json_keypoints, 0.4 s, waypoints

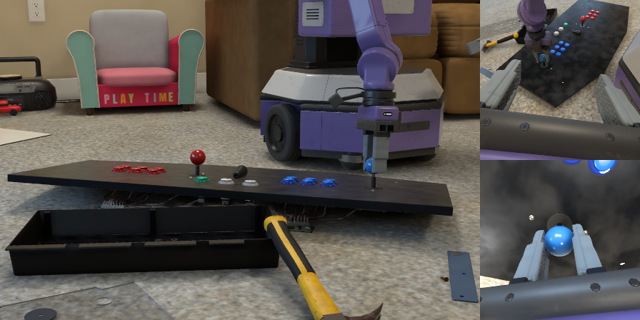R 502 -291 96, 10 -8 -99, -97 22 -11, 33. L 429 64 340, -7 -94 -32, -93 18 -33, 94. Camera 1527 -1069 389, -89 41 -22, 42 91 -1
{"right": {"points": [490.6, -281.2, 215.2, 527.8, -297.1, 99.2, 476.5, -285.4, 93.2]}, "left": {"points": [438.1, 176.8, 378.2, 376.7, 74.0, 320.8, 482.3, 53.2, 358.3]}}

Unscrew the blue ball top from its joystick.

{"right": {"points": [490.4, -281.8, 216.0, 509.3, -284.7, 97.1, 496.1, -299.7, 97.1]}, "left": {"points": [438.0, 177.0, 378.3, 376.6, 74.1, 320.8, 482.2, 53.3, 358.5]}}
